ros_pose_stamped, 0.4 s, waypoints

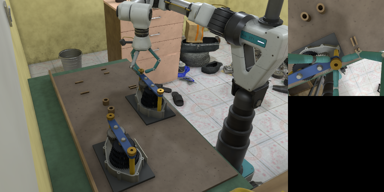R 409 -297 976, 0 0 -100, -85 -53 0, 33, tips 0 -23 167, 20 11 167, -20 11 168. Base. Camera 912 560 1563, -42 -70 -57, -86 51 1
pose: {position: {x: 0.4092, y: -0.2970, z: 0.9765}, orientation: {x: -0.873, y: 0.487, z: -0.002, w: 0.001}}
gripper: {position: 0.0327}
thumb: {thumb_x: 0.0000, thumb_y: -0.0226, thumb_z: 0.1672}
index: {index_x: 0.0199, index_y: 0.0114, index_z: 0.1674}
middle: {middle_x: -0.0198, middle_y: 0.0112, middle_z: 0.1677}
base: {forward: 0.0000, left: 0.0000, turn_left: 0.000}

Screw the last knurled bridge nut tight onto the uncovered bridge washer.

pose: {position: {x: 0.4099, y: -0.2974, z: 0.9767}, orientation: {x: -1.000, y: 0.003, z: -0.001, w: 0.002}}
gripper: {position: 0.0316}
thumb: {thumb_x: 0.0000, thumb_y: -0.0227, thumb_z: 0.1673}
index: {index_x: 0.0190, index_y: 0.0115, index_z: 0.1671}
middle: {middle_x: -0.0192, middle_y: 0.0116, middle_z: 0.1670}
base: {forward: 0.0000, left: -0.0001, turn_left: 0.000}
